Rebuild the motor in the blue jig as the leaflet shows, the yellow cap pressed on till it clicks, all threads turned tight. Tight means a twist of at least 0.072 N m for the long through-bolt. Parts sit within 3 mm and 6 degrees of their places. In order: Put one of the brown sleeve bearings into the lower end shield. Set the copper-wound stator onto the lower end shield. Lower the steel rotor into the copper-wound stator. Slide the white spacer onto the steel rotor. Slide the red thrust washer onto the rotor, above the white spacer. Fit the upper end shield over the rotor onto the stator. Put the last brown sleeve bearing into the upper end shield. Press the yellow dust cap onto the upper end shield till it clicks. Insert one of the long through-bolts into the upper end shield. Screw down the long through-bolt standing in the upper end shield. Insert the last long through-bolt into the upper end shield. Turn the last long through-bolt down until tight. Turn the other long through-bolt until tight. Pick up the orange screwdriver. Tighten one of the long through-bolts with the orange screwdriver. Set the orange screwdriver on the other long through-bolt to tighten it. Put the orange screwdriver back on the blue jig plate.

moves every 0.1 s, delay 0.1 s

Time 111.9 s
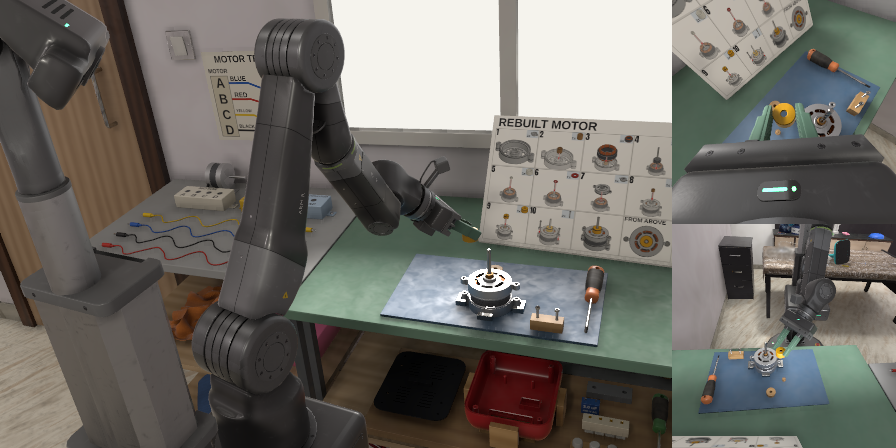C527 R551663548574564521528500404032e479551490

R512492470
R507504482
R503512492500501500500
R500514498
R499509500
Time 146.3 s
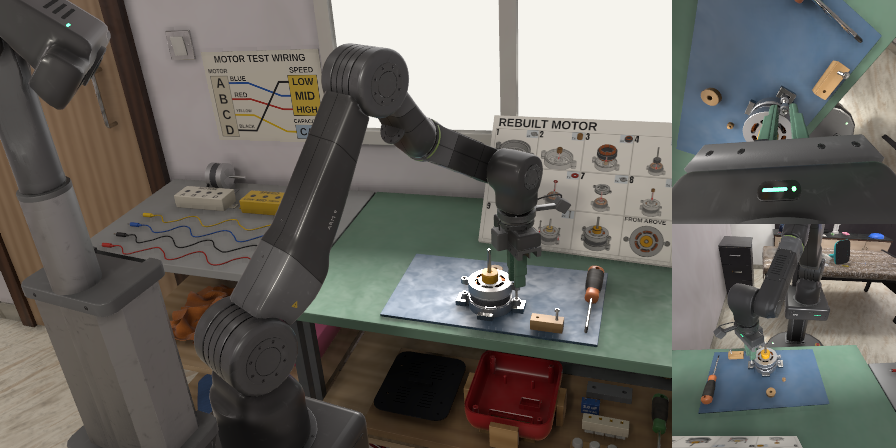C527 R566685532500600500534500406016e502567499

R499500499500483500500
hold
hold
hold
hold
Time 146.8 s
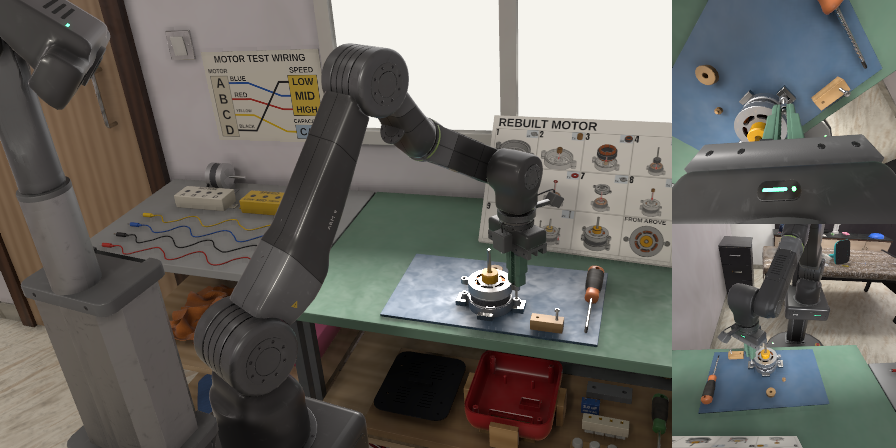C527 R566685531500600500548500412008e502567499

hold
hold
R499500500500520500500
R499500500500540500500
R499500500500553500500
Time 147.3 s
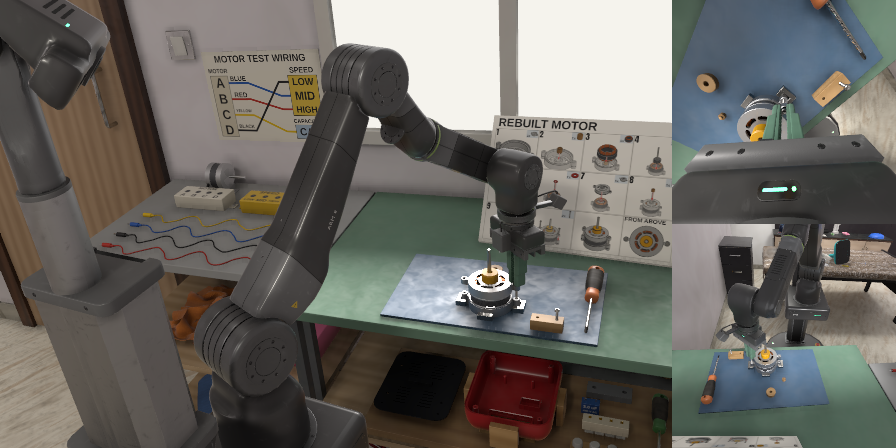C527 R566685531500600500522500403008e503567499

R499500500500559500500
R499500500500561500500
R499500500500561500500
R499500501500562500500
R499500501500562499500
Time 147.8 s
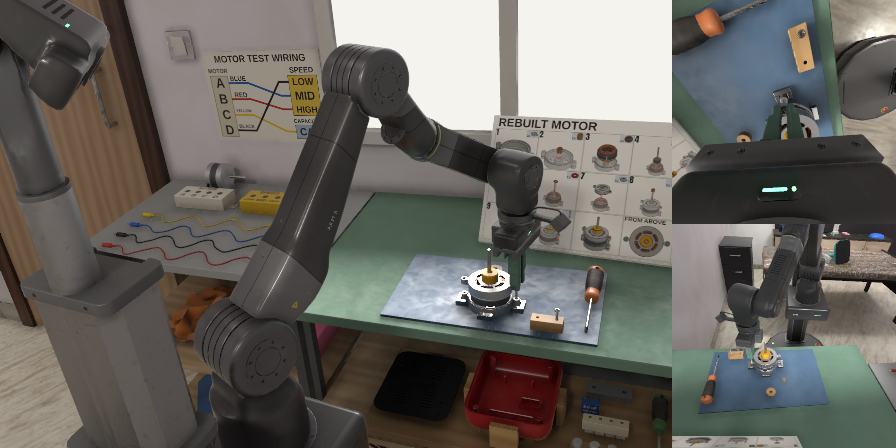C527 R566685531499600499424499435008e503567499

R499500501501562499500
R499500501501562500500
R499500501501562500500
R500500501500562500500
R500500501500562500500
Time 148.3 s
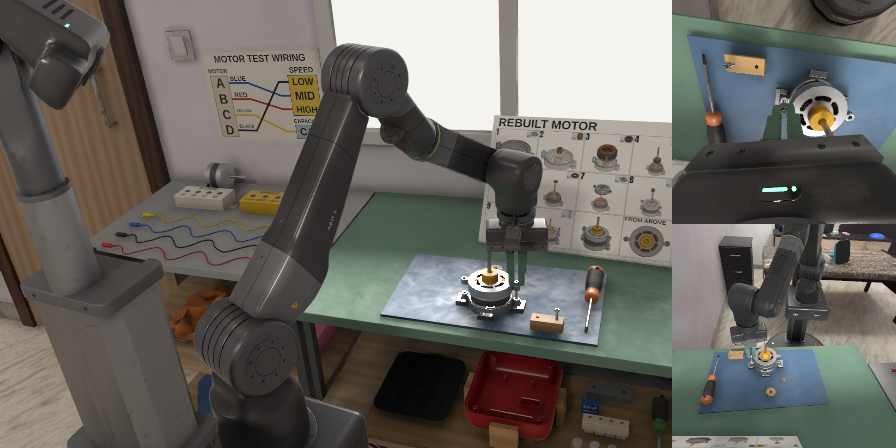C527 R565685531500600499409500541008e502567499

R500500501500562499500
R500500501501562499500
R501500501501562499500
R501500501501562499500
R501500501500562499500
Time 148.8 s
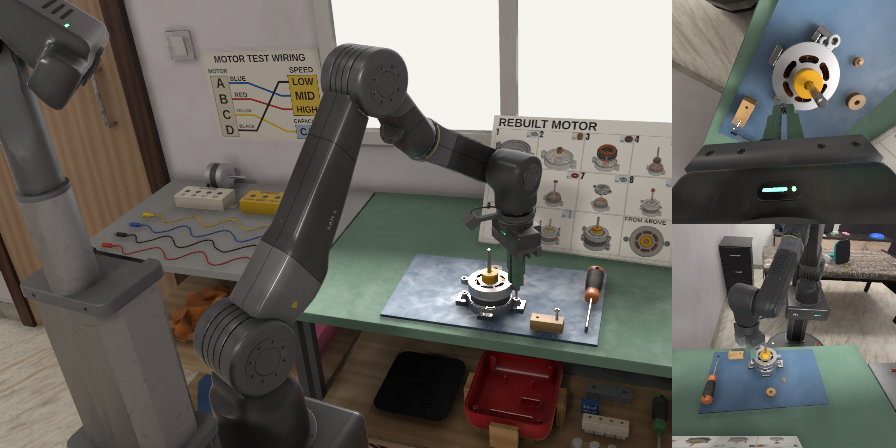C527 R565685531500600500497500600007e502567499

R501500500500562500500
R501500500500562500500
R501500500500562499500
R501500500500561499500
R500500499500561499500
